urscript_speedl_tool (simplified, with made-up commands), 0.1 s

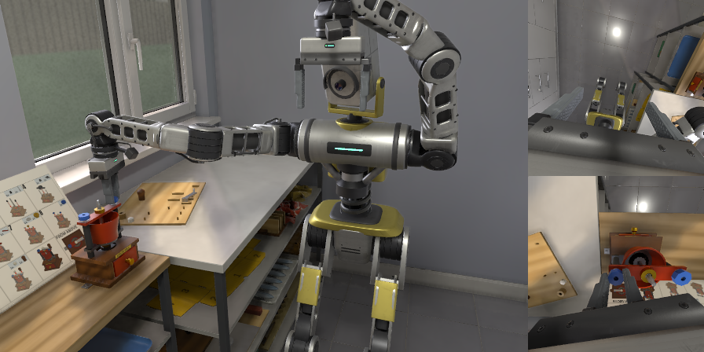R -430 428 1076, 0 100 0, -11 0 -99, 25. L 125 139 808, 0 100 0, -93 0 36, 110. Base. Camera 624, -1 33 94, 100 3 0

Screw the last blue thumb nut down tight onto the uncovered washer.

right: speedl(in_tool([0.000, 0.000, 0.000, 0.00, 0.00, 0.03]), a=5)
right: rq_move(216)
left: speedl(in_tool([0.000, 0.000, 0.000, 0.00, 0.00, 0.00]), a=5)
left: rq_move(0)
set_base([0.000, 0.000, 0.00])
